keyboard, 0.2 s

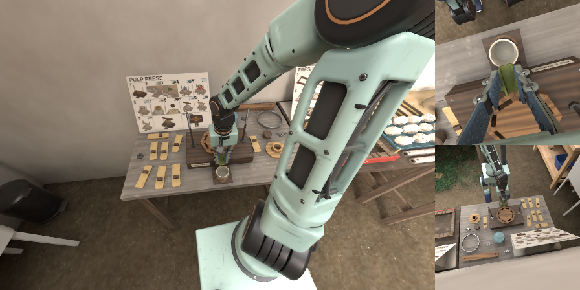R 19 560 377, 0 100 -1, -99 0 -12, 25. Base. Camera 669, 0 78 63, 100 0 0

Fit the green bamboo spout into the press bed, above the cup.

> f5 x8
